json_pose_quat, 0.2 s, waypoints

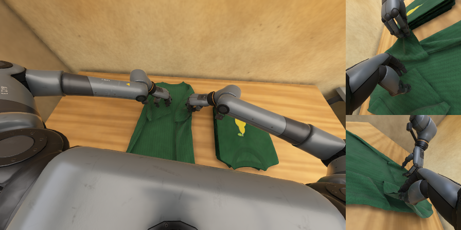R 446 -35 97, 3 17 -98, 22 96 18, 0, tips 15 39 124, 24 50 125, 6 50 125, -13 48 121. L 471 129 72, -5 10 -99, -44 89 11, 35, tips 17 -21 124, 26 -73 125, 6 -73 125, -15 -73 121. Base. Head 9 62. Camera 114 10 643, 46 7 -88, 16 -99 0
{"right": {"position": [0.446, -0.035, 0.097], "rotation": [0.006, 0.113, 0.990, 0.089], "gripper": 0.000, "thumb": [0.015, 0.039, 0.124], "index": [0.024, 0.050, 0.125], "middle": [0.006, 0.050, 0.125], "ring": [-0.013, 0.048, 0.121]}, "left": {"position": [0.471, 0.129, 0.072], "rotation": [0.015, 0.226, -0.973, -0.054], "gripper": 0.035, "thumb": [0.017, -0.021, 0.124], "index": [0.026, -0.073, 0.125], "middle": [0.006, -0.073, 0.125], "ring": [-0.015, -0.073, 0.121]}, "base": [0.000, 0.000, 0.000], "head": [0.156, 1.083]}

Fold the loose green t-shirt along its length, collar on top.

{"right": {"position": [0.449, -0.038, 0.100], "thumb": [0.023, 0.080, 0.100], "index": [0.022, 0.025, 0.111], "middle": [0.006, 0.036, 0.117]}, "left": {"position": [0.470, 0.117, 0.063], "rotation": [0.016, 0.249, -0.967, -0.060], "gripper": 0.036, "middle": [0.006, -0.074, 0.124]}}
